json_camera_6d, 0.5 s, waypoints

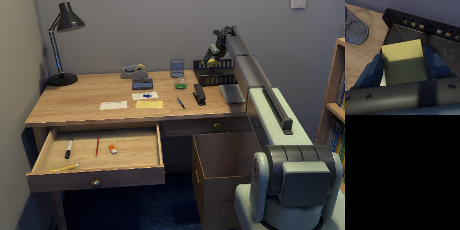R 213 -306 1933, -33 47 82, 83 -27 49, 75. Camera 1479, -1 -89 -46
{"arm": {"position": [0.213, -0.306, 1.933], "rotation": [-0.446, -0.843, 0.301, 0.832, -0.266, 0.487], "gripper": 0.075}}

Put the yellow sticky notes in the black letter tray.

{"arm": {"position": [0.217, -0.303, 1.942], "rotation": [-0.440, -0.845, 0.303, 0.836, -0.262, 0.483], "gripper": 0.065}}
